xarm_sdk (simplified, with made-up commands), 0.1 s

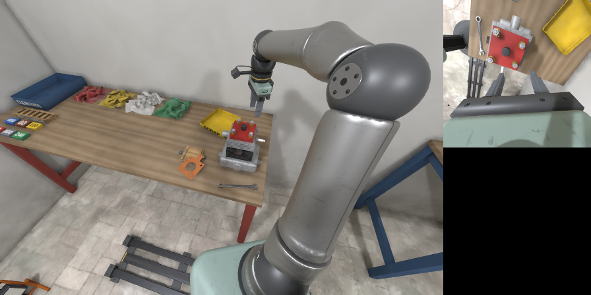R 540 -87 276, 0 0 -100, 100 -1 0, 55. Head -10 48. Camera 10 137 679, 65 -11 -75, -17 -99 0
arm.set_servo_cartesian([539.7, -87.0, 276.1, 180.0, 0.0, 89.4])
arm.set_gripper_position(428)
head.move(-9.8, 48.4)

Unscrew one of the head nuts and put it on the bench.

arm.set_servo_cartesian([539.8, -87.1, 276.4, 180.0, 0.0, 89.5])
arm.set_gripper_position(231)
head.move(-9.9, 48.3)
